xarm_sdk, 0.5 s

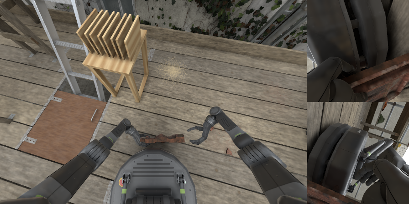R 347 -249 287, -13 91 -39, -99 -14 0, 51, tips 15 14 124, 21 80 125, 4 80 125, -12 81 122, -28 82 109. L 326 40 165, 6 -86 -50, 100 3 7, 25, tips 16 -29 126, 22 -69 128, 3 -68 128, -13 -67 122, -28 -68 109. Base. Head 0 40. Camera 309 -1 1009, 36 0 -93, 0 -100 0
right.set_servo_cartesian([347.2, -249.4, 287.2, -179.3, 66.8, -81.1])
right.set_gripper_position(453)
right.move_thumb(15.4, 13.7, 124.1)
right.move_index(21.0, 79.7, 125.3)
right.move_middle(3.8, 80.1, 125.3)
right.move_ring(-12.3, 80.7, 121.8)
right.move_little(-27.7, 82.2, 109.2)
left.set_servo_cartesian([325.9, 39.5, 165.5, 171.9, 59.4, 84.5])
left.set_gripper_position(218)
left.move_thumb(16.4, -29.1, 126.5)
left.move_index(21.6, -69.2, 128.0)
left.move_middle(3.5, -68.3, 128.1)
left.move_ring(-13.0, -66.6, 122.4)
left.move_little(-27.5, -67.5, 109.1)
base.move(0.0, 0.0, 0.0)
head.move(0.0, 40.1)

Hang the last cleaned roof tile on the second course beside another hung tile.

right.set_servo_cartesian([341.1, -209.7, 256.8, -186.3, 66.0, -90.1])
right.set_gripper_position(455)
right.move_thumb(15.5, 14.0, 124.1)
right.move_index(20.9, 80.1, 125.3)
right.move_middle(3.8, 80.7, 125.3)
right.move_ring(-12.3, 80.4, 121.7)
right.move_little(-27.7, 82.1, 108.9)
left.set_servo_cartesian([326.0, 39.5, 165.6, 172.4, 59.4, 85.0])
left.set_gripper_position(87)
left.move_thumb(15.4, -54.9, 118.5)
left.move_index(21.4, -60.5, 126.1)
left.move_middle(4.1, -58.9, 124.9)
left.move_ring(-12.0, -57.1, 119.6)
left.move_little(-27.3, -67.9, 109.1)
head.move(0.0, 40.2)
